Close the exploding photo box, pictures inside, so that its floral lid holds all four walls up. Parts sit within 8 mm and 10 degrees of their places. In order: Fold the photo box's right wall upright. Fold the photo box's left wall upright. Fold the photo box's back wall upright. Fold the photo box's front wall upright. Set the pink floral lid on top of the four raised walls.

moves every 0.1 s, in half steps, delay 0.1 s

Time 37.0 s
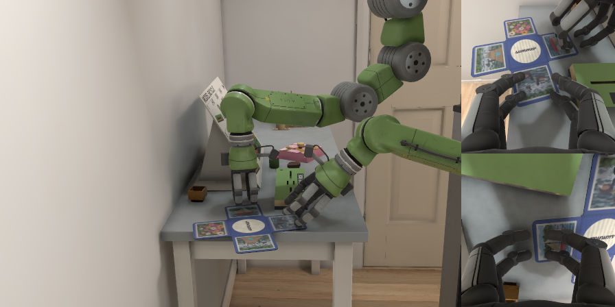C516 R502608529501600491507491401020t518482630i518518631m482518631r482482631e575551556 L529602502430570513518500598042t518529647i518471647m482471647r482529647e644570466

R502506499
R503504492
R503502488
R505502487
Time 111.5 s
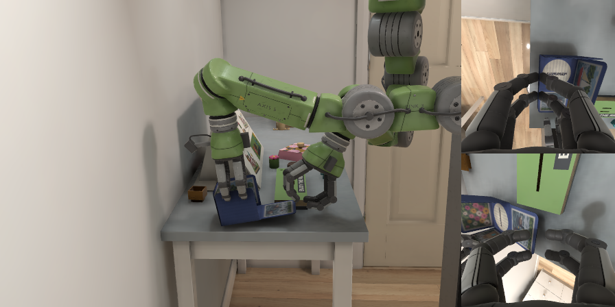C516 R532600507450587498586550504020t519482631i518518631m482518631r482482631e606573567 L496589498511599502509497600000t518507646i518495646m482494646r482507646e563543483

R482518500e497504495
R486514502 L504500498
R484504503
R479500503
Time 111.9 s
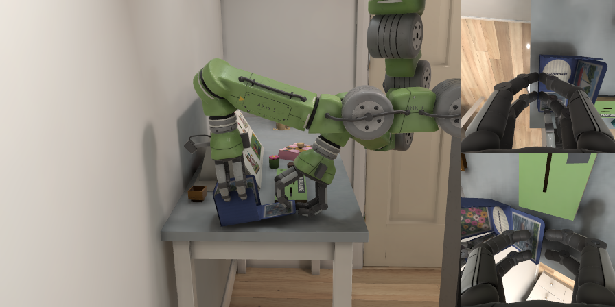C516 R527603508450587498587550503020t519482631i518518631m482518631r482482631e605575565 L496589498511599502509497600000t518507646i518495646m482494646r482507646e563543483

R478500501
R485498501
R494498501
R500500500 L506498499501500502500
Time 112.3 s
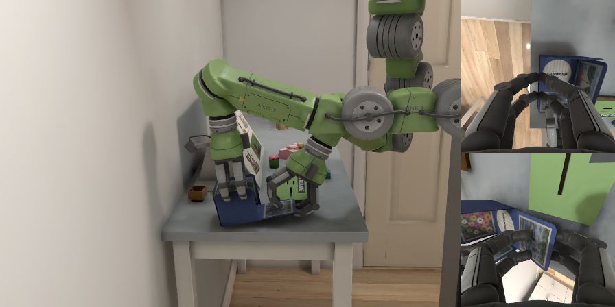C516 R523604508450587498587550503020t519482631i518518631m482518631r482482631e603575563 L496589498511599502509497600000t518507646i518495646m482494646r482507646e563543483

R502502499 L509498500501500506500
L511502499501500511500
Re499502498 L513504499501500513500e529524495
L514506498501500513500e529526495
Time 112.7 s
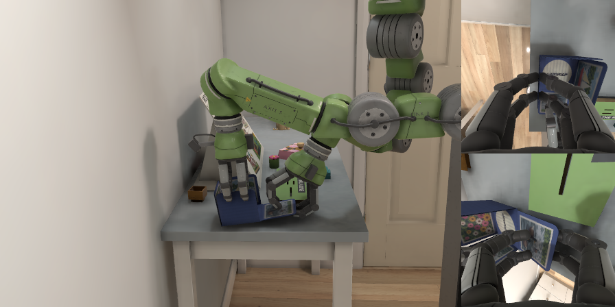C516 R523604508450587498586550503020t519482631i518518631m482518631r482482631e603575563 L497589498505600502509497600000t518507646i518495646m482494646r482507646e566546483

L514504498502500514500e529530495
Re499502498 L513504499501500513500e527524496
L508502498500500509500e519516498
L506502499500500504500e511512499
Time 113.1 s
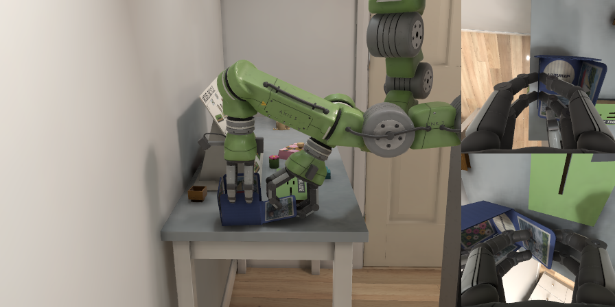C516 R523604508450586498586550503020t519482631i518518631m482518631r482482631e603576563 L499590498496600504509497600000t518507646i518495646m482494646r482507646e573552482

R502498499 L504500500499500503500e504506500
Le502502499
hold
Rm500499499
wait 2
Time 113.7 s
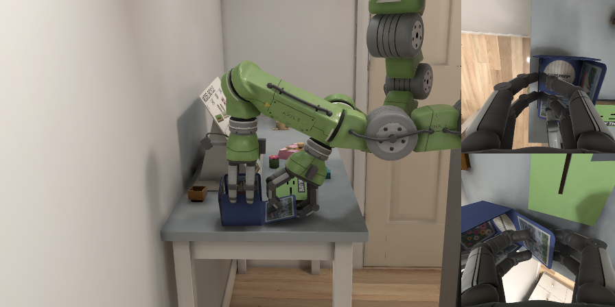C516 R523604508450586498586550503020t519482631i518518631m482519631r482482631e603576563 L499590498494600503509497600000t518507646i518494646m482494646r482507646e575554482

R500500496493502499500
R496500491487504500500
R497498488485504501500 L502500499
R499494487484504499500
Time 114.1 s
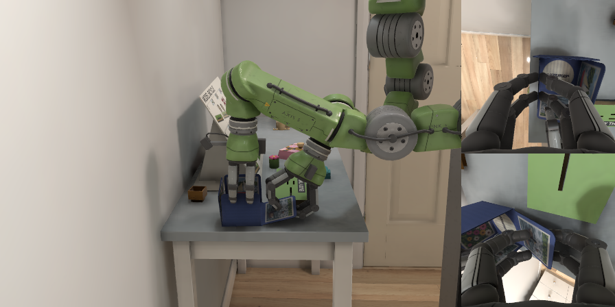C516 R522604507450586495587550500020t519482631i518518631m482518630r482482631e603577563 L499590498494600503509498600000t518507646i518495646m482494646r482507646e575554482

R499494487484504499500m500499500
R499494489486504502500
R499492494491506509500 Li500511495r500488494
R501488497498506514500
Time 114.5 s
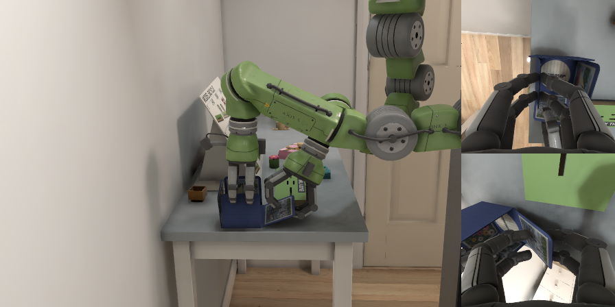C516 R521603504449585486586550491020t519482631i518518631m482518631r482482631e604578564 L499591498494600503509498600000t518508646i518495646m482494646r482507646e575554482

R502490499501504511500
R502494499499502507500
hold
Rm500498500
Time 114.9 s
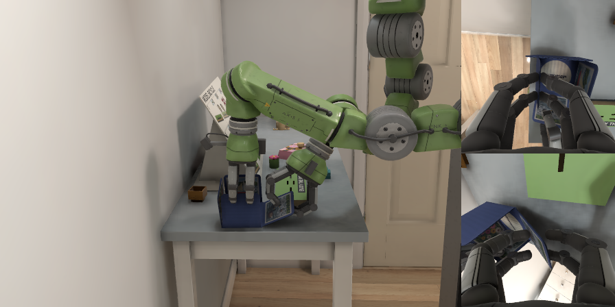C516 R521601504443581487582556488020t519482631i518518631m482518631r482482631e605579565 L499591498494600503509498600000t518508646i518495646m482494646r482507646e575554482

hold
hold
R503498501499502503500
R502496504496504506500m500499499
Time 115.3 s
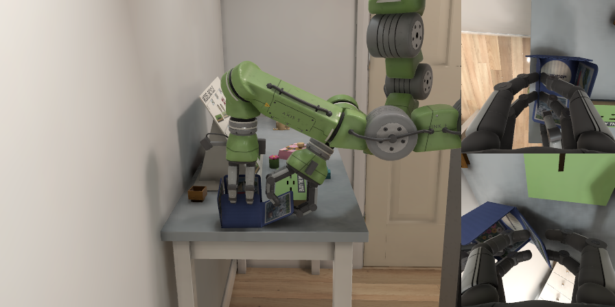C516 R521601504442581487582557488020t519482631i518518631m482518631r482482631e605579565 L499591498494600503509498600000t518508646i518495646m482494646r482507646e575554482

R503494505494506511500
R503492507493506514500
R502490508494508516500
R500488509495510518500
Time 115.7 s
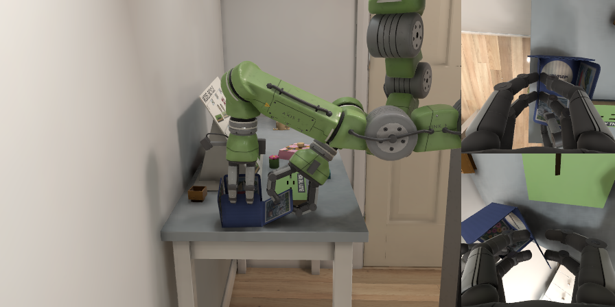C516 R521600505436576486577562483020t519482631i518518631m482517630r482482631e608580569 L499591498494600503509497600000t518507646i518495646m482494646r482507646e575554482

R500488509498508519500m500500499
R498488510500508520500
R496490511501508517500
R496490511502508514500
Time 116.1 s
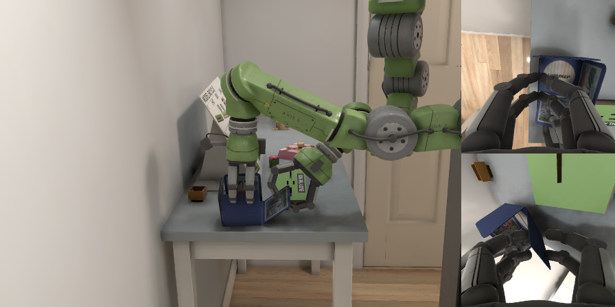C516 R520598507425566489566571477020t519482631i518518631m482518630r482482631e610581573 L499591498494600503509497600000t518507646i518494646m482494646r482507646e575554482

R496488511504506514500
R497488508503504512500m500500501
R497492504502502508500
R499496503503502505500
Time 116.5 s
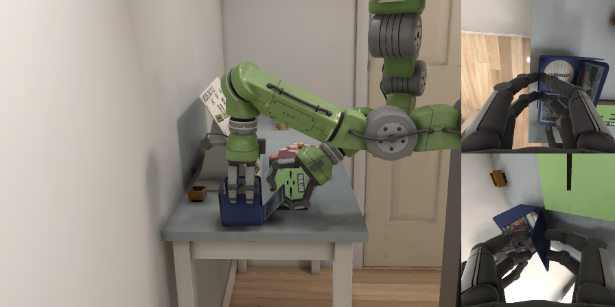C516 R519595510419558494558578475020t519482631i518518631m482518630r482482631e611582574 L499591498494600503509497600000t518507646i518494646m482494646r482507646e575554482

Rm500499500
R502498499
hold
Rm500498499
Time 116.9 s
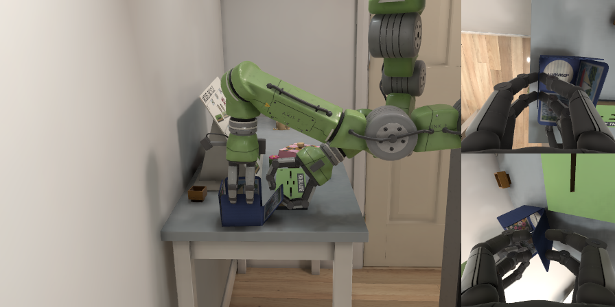C516 R518595510417556496556580476020t519482631i518518631m482519631r482482631e611582574 L499591498494600503509498600000t518507646i518494646m482494646r482507646e575554482

hold
hold
R502494504499500503500
R499490507501500506500 Lt500492496m500511495
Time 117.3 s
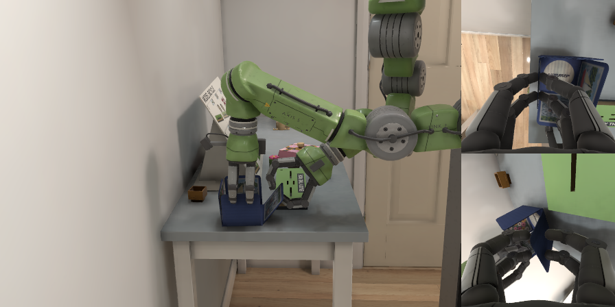C516 R518595510418556496556580476020t519482631i518518631m482518631r482482631e611582574 L499591498494600503509498600000t518507646i518494646m482494646r482507646e575554482

R496490511503502507500
R493490514504502509500
R492490515505502511500
R490490516506502513500
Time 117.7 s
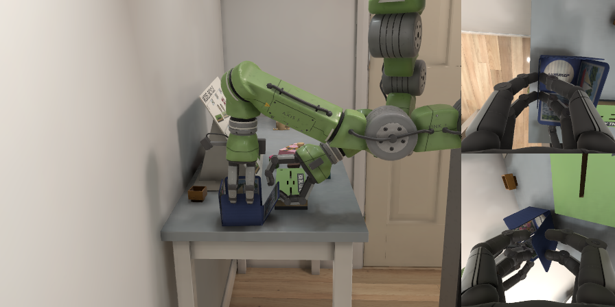C516 R517593513415552497551583477020t519482631i518518631m482518630r482482631e612582576 L499591498494600503509497600000t518507646i518494646m482494646r482507646e575554482

R488490512506502508500
R489492510504502505500
R492494506
R495496504501500502500m500500499
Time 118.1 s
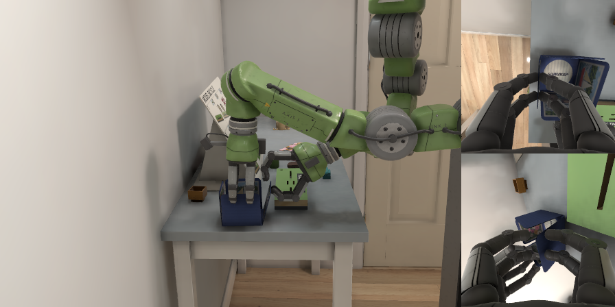C516 R514591516412547500546586479020t519482631i518518631m482517630r482482631e612582576 L499591498494600503509497600000t518507646i518494646m482494646r482507646e575554482

Rm500501500
hold
Rm500500501
hold
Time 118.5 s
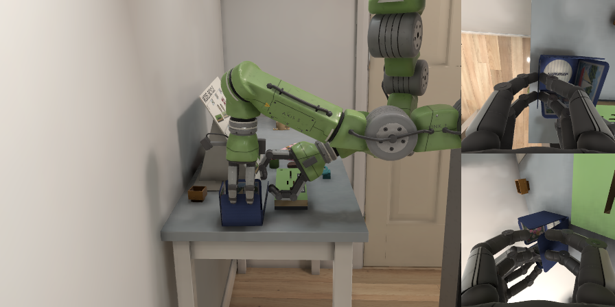C516 R513590516411546500545587480020t519482631i518518631m482518630r482482631e613582576 L499591498494600503509498600000t518507646i518494646m482494646r482507646e575554482

hold
R506502499
R513504499500498496500
R518508496500498487500
R521512492501496479500
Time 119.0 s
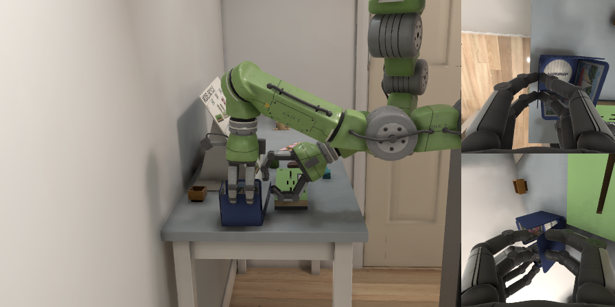C516 R515591516413549500548586480020t519482631i518518631m482518631r482482631e613582577 L499591498494600503509498600000t518507646i518494646m482494646r482507646e575554482

R520516491503494474500
R520520491503492470500
R518522487503492468500
R516522486503492468500
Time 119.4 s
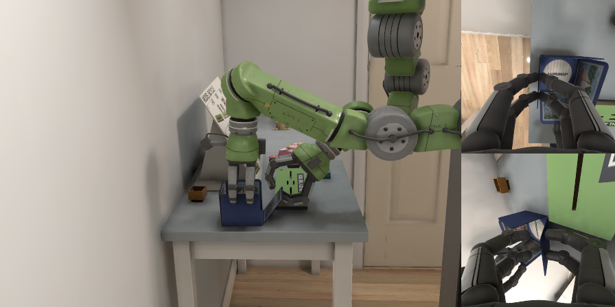C516 R519596514425566497565574484020t519482631i518518631m482518631r482482631e612580574 L499591498494600503509498600000t518507646i518494646m482494646r482507646e575554482

R512522483503492468500
R509522482503494470500
R507518481502498472500
R505514482502498477500
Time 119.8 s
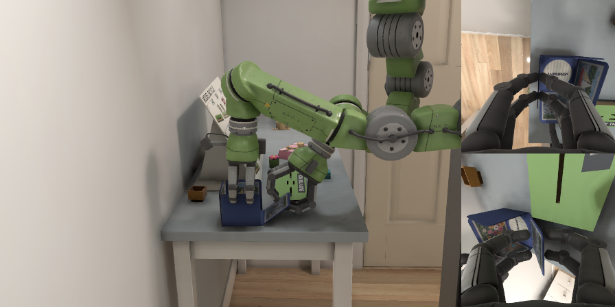C516 R522602510442581495581557489020t519482631i518518631m482518631r482482631e607579568 L499591498494600503509498600000t518507646i518494646m482494646r482507646e575554482

R504510489501498484500
R503504496
R504500498501500497500
hold
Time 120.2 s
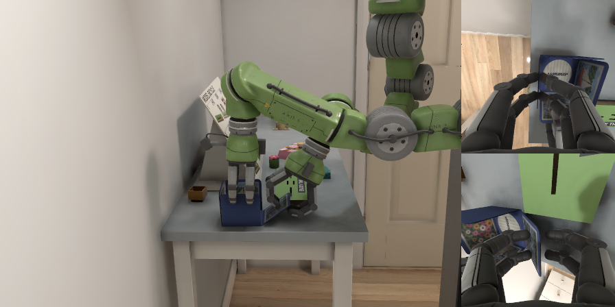C516 R522604508451587495587549490020t519482631i518518631m482518631r482482631e603578563 L499591498494600503509498600000t518507646i518494646m482494646r482507646e575554482

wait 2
Lt500496499i500506498m500506498r500494498
Lt500499500i500501500m500501500r500499500
R502500499 Lt500501500i500499500m500499500r500501500
Lt500502499i500498499m500498499r500502499
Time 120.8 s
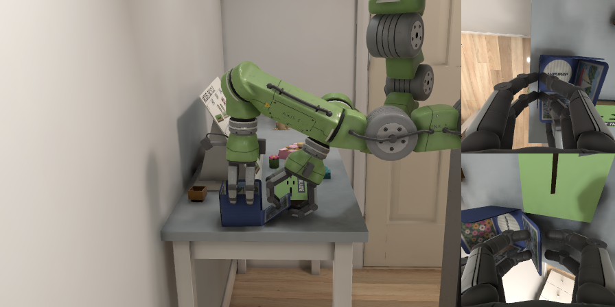C516 R523604508451587496587548490020t519482631i518518631m482518631r482482631e603577563 L499591498494600503509498600000t518508646i518494647m482493647r482507646e575554482

Lt500502499i500498499m500498499r500502499
Lt500503500i500497500m500497500r500503500
Lt500503500i500497500m500497500r500503500
Lt500502501i500495501m500496501r500503501
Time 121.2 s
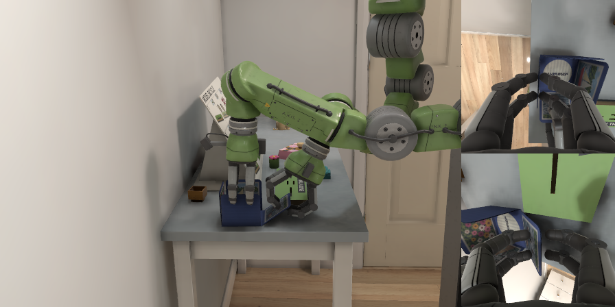C516 R523604508451587496587548490020t519482631i518518631m482518631r482482631e603577563 L499591498494600503509498600003t518510645i518492646m482491646r482510646e575554482

Lt500502500i500496500m500496500r500503500
Lt500502500
Lt500501500i500498500m500498500r500502500
hold
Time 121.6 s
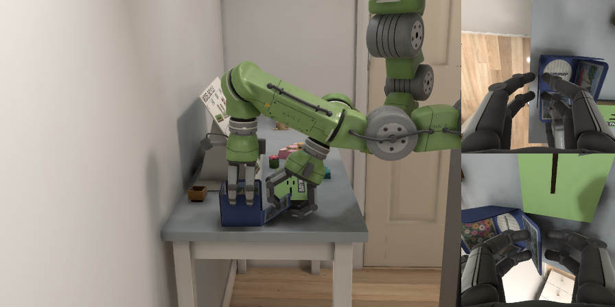C516 R523604508451587496587548490020t519482631i518518631m482518631r482482631e603577563 L499591498494600503509498600010t518513646i518487646m482487646r482513646e575554482

L504494498t500500501
L504490498
L502484499
L502476499
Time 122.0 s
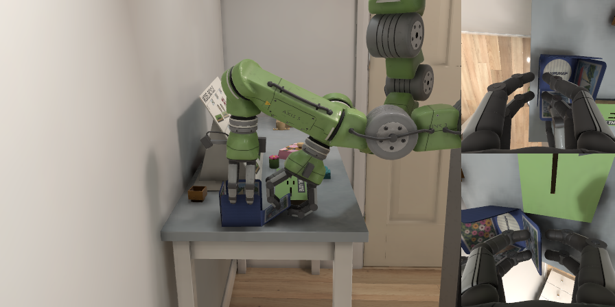C516 R523604508451587496587548490020t519482631i518518631m482518631r482482631e603577563 L500589498494600503509497600011t518514647i518486647m482486646r482514646e575553482

L502474499508502498500
L498476496522504499500
L497484495523504498500
L500492496
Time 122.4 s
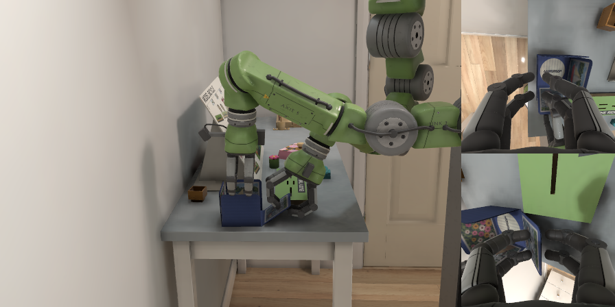C516 R523604508451587496587548490020t519482631i518518631m482518631r482482631e603577563 L499584497495599513511488599011t518514647i518486647m482486646r482514646e574551480

hold
hold
L501498497514502498500t500497500i500503500m500502500r500499501
L497498495530504497500t500495500i500505500m500504500r500496501e491502471
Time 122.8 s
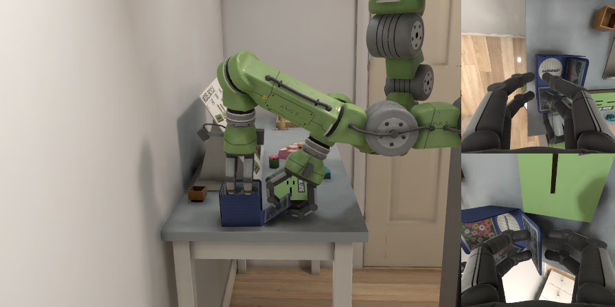C516 R523604508451587496587548490020t519482631i518518631m482518631r482482631e603577563 L499584498496598517512484598011t518514647i518486647m482486646r482514646e573550478

L497500493536506496500t500495500
L497500493535506495500t500495500i500505500m500504500r500495500
L497500493535506495500t500495500i500505500m500504500r500494500
L497502495534506497500t500496500i500505500m500504500r500494500
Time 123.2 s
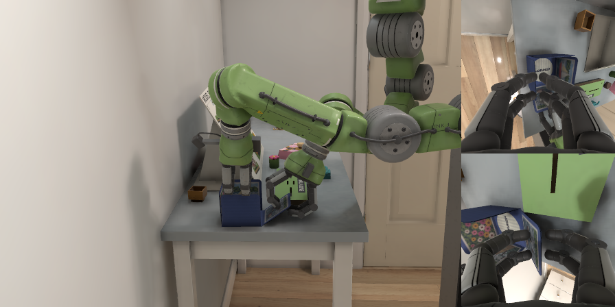C516 R523604508451587496587548490020t519482631i518518631m482518631r482482631e603577563 L498584497501591542514459590000t518507647i518491647m482490646r482510647e571551471

L497504495534504497500m500505500
L497502495534504497500t500495498i500507497m500506498r500493497
L498502496525504497500t500494498i500507497
L501500497514502498500t500495498r500494497
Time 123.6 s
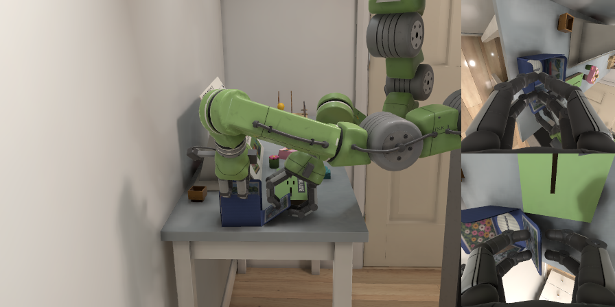C516 R523604508451587496587548490020t519482631i518518631m482518631r482482631e603577563 L497584496506578563516437576000t518506647i518493647m482493647r482506647e569553464

L502498499506500499500t500495498
hold
hold
Lt500496498
Lm500504498
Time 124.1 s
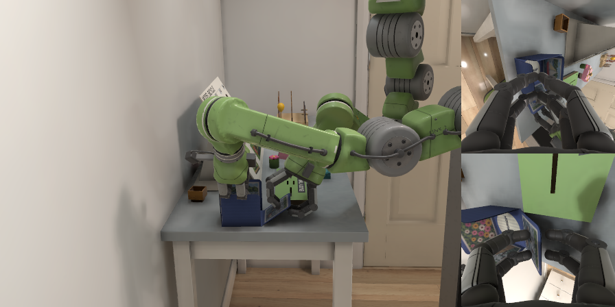C516 R523604508451587496587548490020t519482631i518518631m482518631r482482631e603577563 L497584496506575566516434573000t518505647i518493647m482493647r482506647e567555463

Li500506498r500495498
hold
R502498499498500501500 L503500501502498499500i500506497
R501496497499500503500 L503502501500494496500i500506497
R499494494500502504500e499498498 L501504502498492492500t500497498e494510501
R499492494498502505500e496502497 L501506502e494504501
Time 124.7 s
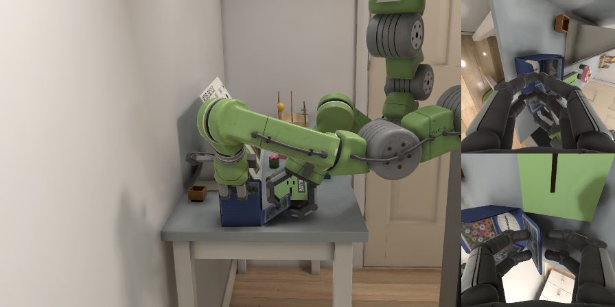C516 R522604508450587495587549490020t519482631i518518631m482518631r482482631e603577563 L497585496506574566513433573000t518505647i518493647m482493646r482506647e567557463

R499492494498502505500 L503508501i500505498
R499492494498502505500 L502510499
R501496493499502503500 L504512498i500504498r500495497
L504512498t500496498m500502499r500495497
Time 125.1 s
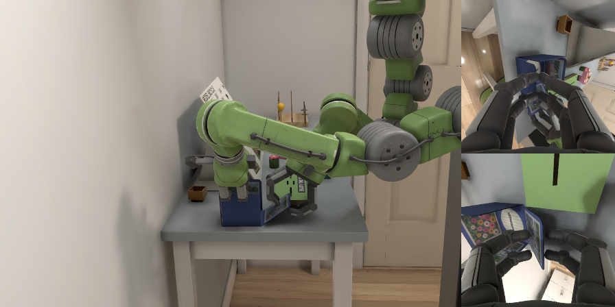C516 R522602507447585495584552488020t519482631i518518631m482518631r482482631e603578563 L497586497507574566510433574000t518507647i518495646m482495645r482506647e567558463

L502512499i500502499
Lt500496498
hold
Li500499500
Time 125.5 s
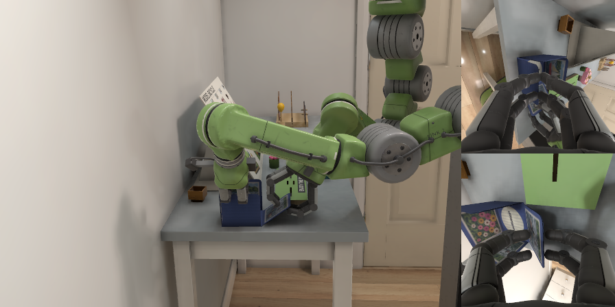C516 R522602506447584495584552487020t519482631i518518631m482518631r482482631e603578562 L497587496506574567511433574000t518509647i518497644m482493646r482506646e567558463

Lr500496498
Lt500496498m500503499
hold
R500498500 Li500498501
R498496501
R498494501501502502500 L503506501t500497498
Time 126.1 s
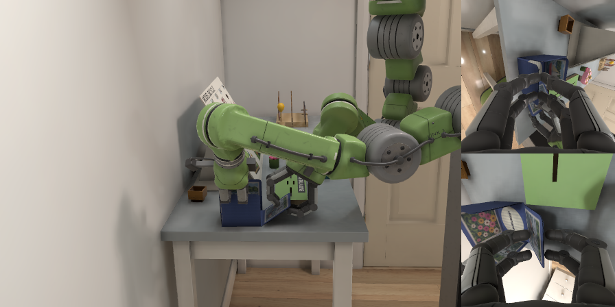C516 R522602506447585495584552488020t519482631i518518631m482518631r482482631e603578562 L497587496506574567511433574000t518509647i518497644m482493646r482506646e567558463

R498492501500502504500
R496488502500500504500
R493484503500500504500 L503506501i500497501
R489482505500500504500
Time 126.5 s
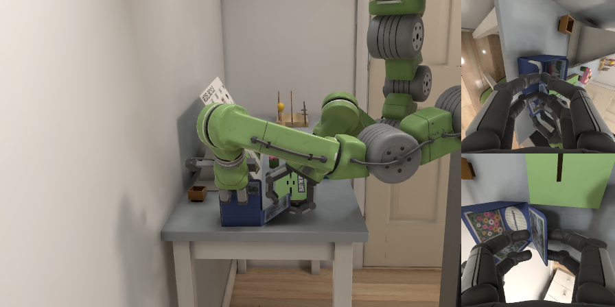C516 R521600506445583496583554487020t519482631i518518631m482518631r482482631e602578562 L497587496506574567511433574000t518509646i518497643m482493646r482506646e567558463

R487480506501500506500
R484478508501500506500 Li500497502
R480478509501502506500 Lt500497499
R479480508503502507500
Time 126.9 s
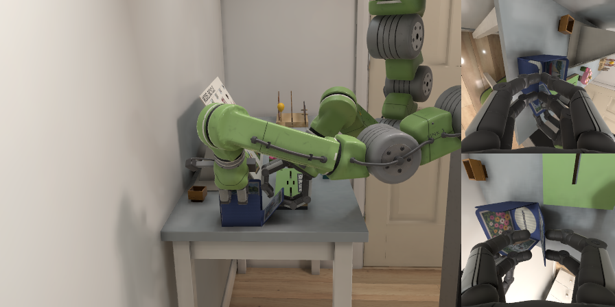C516 R518596507442581496581558487020t519482631i518518631m482518631r482482631e602577562 L497587496506574566511433574000t518509646i518497643m482493646r482506646e567559463

R479482508503502507500 Lt500498499
R477484508503502505500 Li500496502
R481490507501502502500 Lm500502499
R485494505500502500500
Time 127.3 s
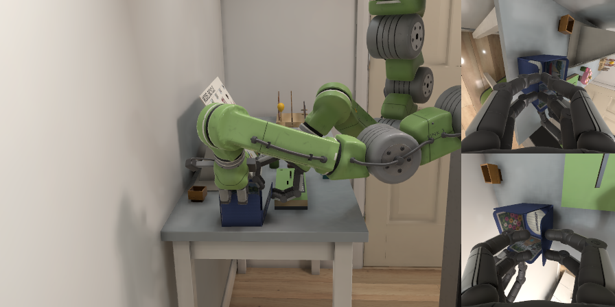C516 R513592509438578499578561487020t519482631i518518631m482518631r482482631e600577560 L497587496506574566511433574000t518509646i518497643m482493646r482506646e567559463

hold
R498498501
hold
Rm500500499
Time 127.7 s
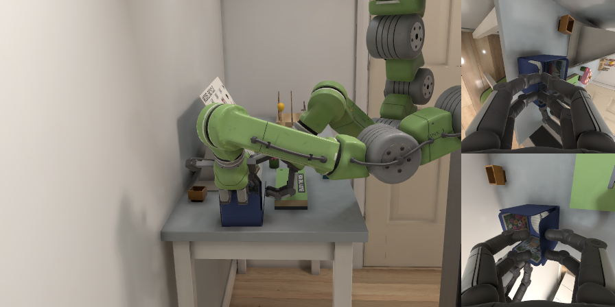C516 R510592510438578499578561486020t519482631i518518631m482518631r482482631e599576559 L497587496506574566511433574000t518510646i518497643m482493646r482506646e567559463

Lm500503499
hold
R498498501
R492494502 Lt500498499i500495502
R484494503m500500501
R475496503
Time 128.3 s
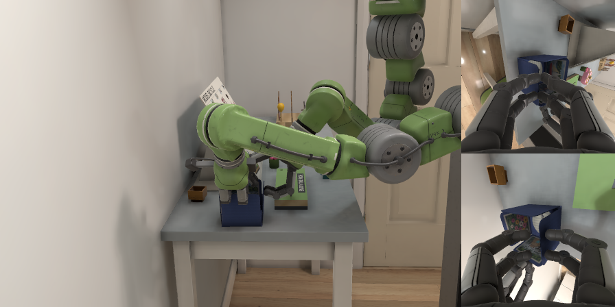C516 R509591510438579499578561486021t519482631i518518631m482518630r482482631e598576558 L497587496506574566511433574000t518510646i518497643m482493646r482506646e567559463

R469498504
R467506505i500500499
R467512505
R472518502
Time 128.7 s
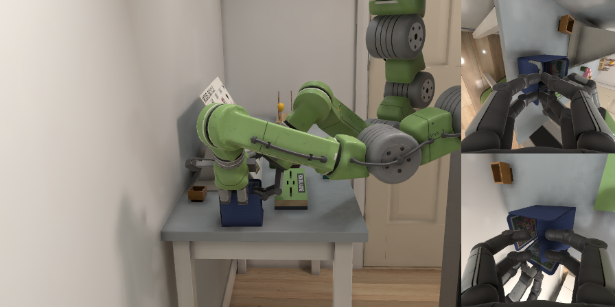C516 R502592511438579499578561486021t519482631i518518631m482518631r482482631e595576556 L497587496506574566511433574000t518509646i518497643m482493646r482506646e567559463

R478524501i500499500
R486528502
R495530503499500498500 Le493510499
R507526497498500492500 Le493510499
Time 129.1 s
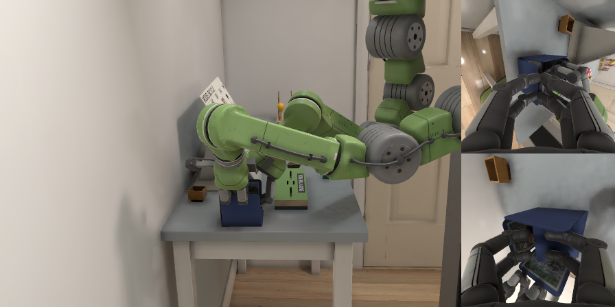C516 R497598511438579499578561486020t519482631i518517630m482518631r482482631e593578555 L497587496506574566511433574000t518510646i518497643m482493646r482506646e567559463

R518524496499500483500i500501501
R518524496498498472500
R514522498496496464500e482488491 Lt500497499i500500499m500503498r500496498e496508500
R513518500496496462500e461476483 Lt500495498i500505498m500504497r500494497
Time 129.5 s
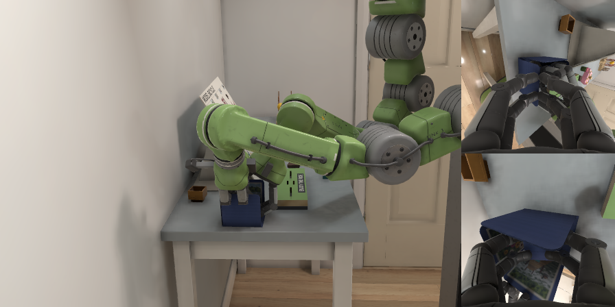C516 R501603511452588497587547486020t519482631i518517630m482518631r482482631e591577554 L497587496507575566510433574000t518508645i518493645m482495645r482505645e567559463

R513516500497496461500 Lt500495499m500503498r500495498
R511512499496496462500i500502501 Li500504499m500501499r500496498
R513512499496498464500 Lt500498500i500502501m500497501r500500499
R509508500497498475500 Lt500495499i500506499m500502499r500495498
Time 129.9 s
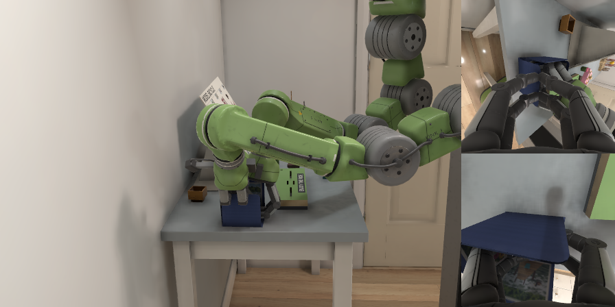C516 R504607510479597493597520488020t519482631i518517630m482518631r482482631e582572551 L497588496507575566510433574000t518506645i518493645m482496644r482505645e567559463

R504502500499498487500 Li500507498
R503502501 Lt500494498i500508497m500504499r500494498
Lt500494498r500494498
R503504501 Lt500493498i500508497m500504499r500493498
Ri500499500 Li500509497m500504499
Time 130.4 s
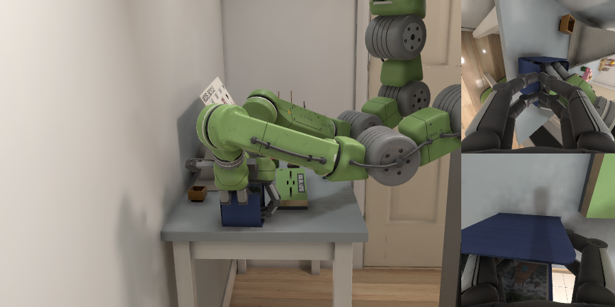C516 R505608510488599492599511489021t519482630i518518631m482518631r482482631e578569550 L497587496507575566510433574000t518506646i518494646m482496644r482505645e567560463

Ri500499500
Ri500499500
Ri500501500 Lt500493497m500505498r500492497
Rt499500501i500501500
Lt500492497i500510496
hold
R501496502499500498500
R500470500
R498444501499500498500i500499500
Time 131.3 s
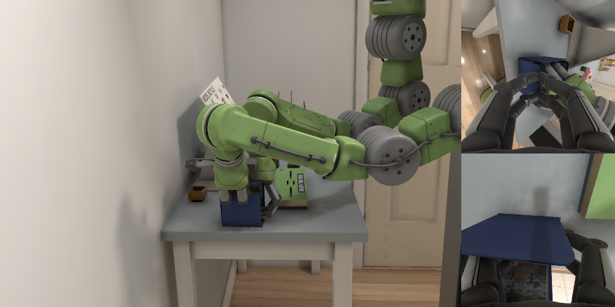C516 R505608510488599492599511489020t518482631i518519631m482518631r482482631e577569550 L497587496507575566510433574000t518505647i518494646m482496645r482505646e567560463

R494436501t501500500 L503504501r500491497
R492444502 Lm500506498
R498460501
R506476499
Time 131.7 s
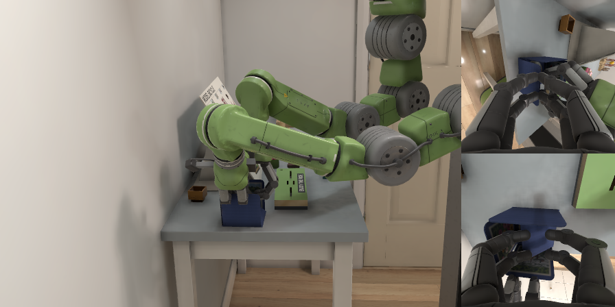C516 R504596511489599492599510489020t518482631i518518630m482518631r482482631e574562549 L497587496507575566510433574000t518505647i518494646m482495645r482506647e567560463

R517494499 Li500511496m500508497r500489496
R528506498 Lt500491496i500512495m500509496r500487494
R540508496 Li500514494m500510496r500486494
R542506496 Lt500489495i500515493m500511495r500484493
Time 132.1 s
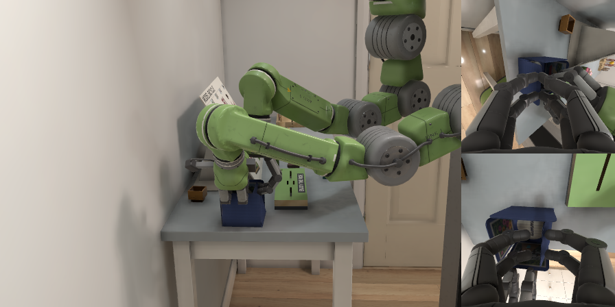C516 R507593510489599492599510489020t519482631i518518630m482518631r482482631e576561549 L497587496507574566510433574000t518505647i518494647m482495646r482507647e567559463

R530502497 L504504503t500489494i500516492m500512494r500483492
R514496498 Lt500488494i500517491m500514493r500482491
R502484499 L502502504t500487493i500519490m500515492r500481490
R496468502 L502502504t500486493i500520490m500516492r500480490
